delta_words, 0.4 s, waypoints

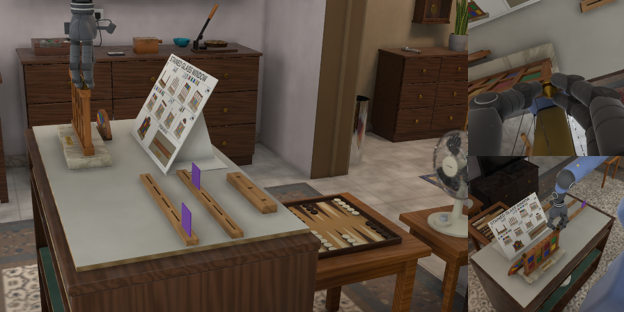R -394 348 1554, 0 100 0, 2 0 -100, 13, tips 0 -17 176, 15 16 178, -15 21 178. Base. Camera 610, 1 34 94, 100 -4 0

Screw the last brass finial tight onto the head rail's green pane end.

R left 1 cw 44 close 13t500511495i500489496m500491497 B500500500
